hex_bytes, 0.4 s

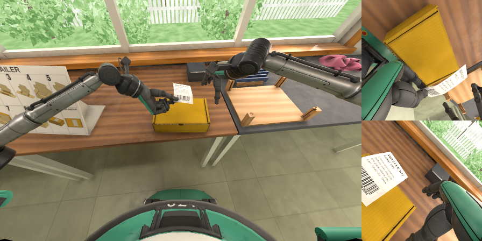R 122 342 391, -5 100 1, -33 -2 95, 96, tips 15 -12 123, 21 106 124, 4 106 125, -13 107 122, -28 103 103. L -21 327 327, 97 18 15, 17 -98 4, 0, tips 15 -44 123, 17 -52 125, 6 -45 63, -10 -43 56, -22 -42 51. Base. Head 0 48. Camera 1295, 0 82 58, 100 0 0

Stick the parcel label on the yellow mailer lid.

8587E983D8028017E407680086E8147F57CC80A7FF7CA8048007D18018037CB8187F270982694A804806FFF800800800800800800800800800800800800800800800800800800800800
